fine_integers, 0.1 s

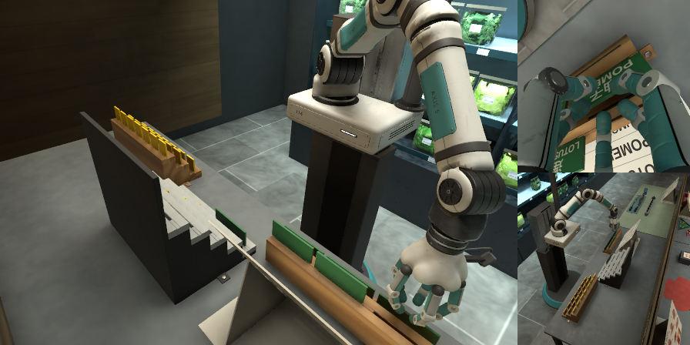R 443 495 89, 14 0 -99, 99 -1 14, 31, tips 0 -24 146, 23 -7 147, 14 19 146, -14 19 147, -22 -8 147. Base. Camera 925 573 627, -58 -61 -55, -74 68 3
44339,49528,8854,21558,21442,1474,3144,0,-2396,14605,2260,-731,14659,1412,1897,14643,-1380,1908,14669,-2222,-754,14686,0,0,0

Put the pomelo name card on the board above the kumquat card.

44272,49492,7620,21555,21443,1475,3161,0,-2496,14705,2261,-738,14661,1400,1916,14637,-1404,1972,14661,-2122,-654,14686,-4,21,2
